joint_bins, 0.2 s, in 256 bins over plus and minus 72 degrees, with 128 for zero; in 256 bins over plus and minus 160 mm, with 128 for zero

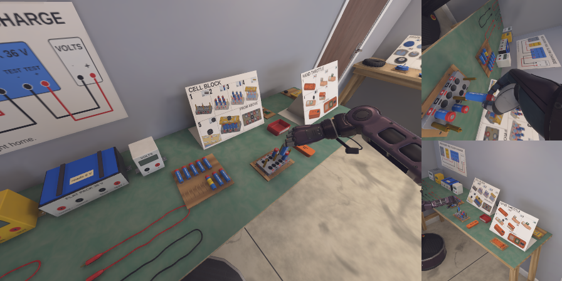R joints 79 58 -75 81 127 -69 -111, 544 -211 148, 49 26 -83, -42 90 3, 6, tips 14 27 105, 14 52 105, 6 38 53, -8 36 47, -18 36 43. Torso joints 652. Base. Camera 132 11 526, 70 12 -70, 17 -99 0

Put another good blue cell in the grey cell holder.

124 129 128 130 127 133 126 0 128 128 128 128 128 128 128 128 128 128 128 128 128 128 128 128 128 128 128
